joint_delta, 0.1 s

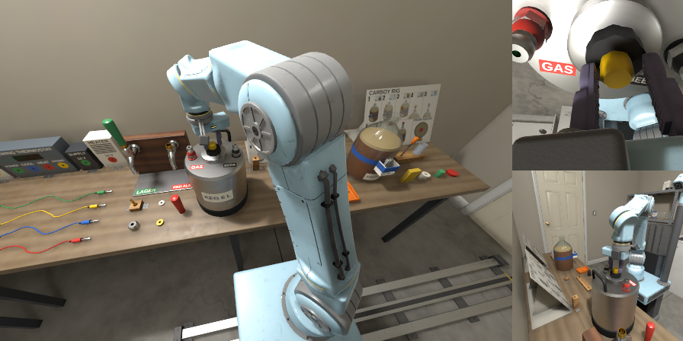R joints -39 18 -13 90 -21 86 -17, 481 236 279, 0 0 -100, 31 -95 0, 34. Torso joints 395. Camera 18 169 633, 67 -13 -73, -19 -98 0

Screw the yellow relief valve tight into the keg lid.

R538488552514486493259500
